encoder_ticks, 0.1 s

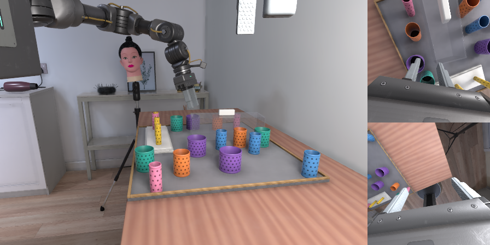R joints 124 11 -118 82 -74 36 158, 573 -136 1134, 0 0 -100, 0 -100 0, 110. L joints 98 75 -111 101 -57 -2 93, 497 517 920, 30 -11 -95, -36 -93 -1, 42. Torso joints 755. Camera 517 -375 1094, -6 96 -27, 100 6 -1
3458,2170,704,2984,1205,2455,3848,110,3162,2904,780,3194,1397,2025,3109,42,755

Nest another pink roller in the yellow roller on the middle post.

3459,2170,703,2983,1205,2456,3847,110,3147,2806,783,3027,1394,2105,3012,42,755
